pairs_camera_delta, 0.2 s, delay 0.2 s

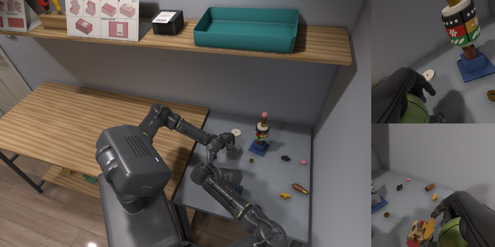R 202 216 1036, 23 19 96, 96 12 -25, 28, tips 15 15 124, 15 74 126, 7 44 72, -10 40 64, -22 39 58. L 252 128 1314, 33 59 74, -36 80 -47, 21, tips 15 -21 124, 15 -72 125, 7 -43 74, -10 -40 66, -21 -39 60. Base. Camera 1889, -11 -69 -72

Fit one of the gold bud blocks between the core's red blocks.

R: position x=+2 y=+3 z=+2 rotation rx=+0.2 ry=+0.1 rz=-0.9 grip=-2 thumb thumb_x=+0 thumb_y=+1 thumb_z=+0 index index_x=+0 index_y=-1 index_z=+0 middle middle_x=+0 middle_y=+0 middle_z=+0 ring ring_x=+0 ring_y=+0 ring_z=+0 little little_x=+0 little_y=+0 little_z=+0 | L: position x=+0 y=+0 z=-1 grip=+1 thumb thumb_x=+0 thumb_y=+0 thumb_z=+0 index index_x=+0 index_y=+0 index_z=+0 middle middle_x=+0 middle_y=+0 middle_z=+0 ring ring_x=+0 ring_y=+0 ring_z=+0 little little_x=+0 little_y=+0 little_z=+0 | base forward=+0 left=+0 turn_left=+0.0
